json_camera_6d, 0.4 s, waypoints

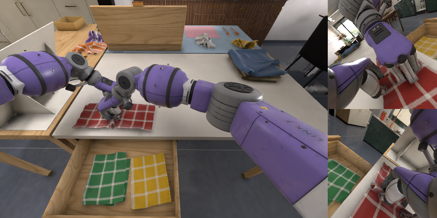R -209 42 535, -1 64 77, -100 0 -1, 2, tips 15 42 122, 20 59 124, 4 60 124, -12 56 122. L -209 -23 590, 3 64 77, -100 3 2, 11, tips 15 -37 122, 21 -62 124, 4 -65 124, -12 -63 122. Base. Head 0 50. Camera 1251, 0 -64 -77
{"right": {"position": [-0.209, 0.042, 0.535], "rotation": [0.006, 0.769, -0.639, -1.000, -0.004, -0.014], "gripper": 0.002, "thumb": [0.015, 0.042, 0.122], "index": [0.020, 0.059, 0.124], "middle": [0.004, 0.060, 0.124], "ring": [-0.012, 0.056, 0.122]}, "left": {"position": [-0.209, -0.023, 0.590], "rotation": [0.006, 0.766, -0.643, -0.999, 0.026, 0.022], "gripper": 0.011, "thumb": [0.015, -0.037, 0.122], "index": [0.021, -0.062, 0.124], "middle": [0.004, -0.065, 0.124], "ring": [-0.012, -0.063, 0.122]}, "base": [0.000, 0.000, 0.000], "head": [-0.002, 0.872]}

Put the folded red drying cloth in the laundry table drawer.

{"right": {"position": [-0.210, 0.043, 0.535], "rotation": [0.007, 0.770, -0.638, -1.000, 0.004, -0.005], "gripper": 0.000, "thumb": [0.016, 0.048, 0.120], "index": [0.021, 0.055, 0.123], "middle": [0.004, 0.059, 0.123], "ring": [-0.012, 0.057, 0.122]}, "left": {"position": [-0.212, -0.022, 0.591], "rotation": [0.006, 0.764, -0.645, -0.999, 0.039, 0.036], "gripper": 0.005, "thumb": [0.016, -0.041, 0.121], "index": [0.021, -0.059, 0.123], "middle": [0.004, -0.063, 0.124], "ring": [-0.012, -0.061, 0.122]}, "base": [0.000, 0.000, 0.000], "head": [0.000, 0.869]}
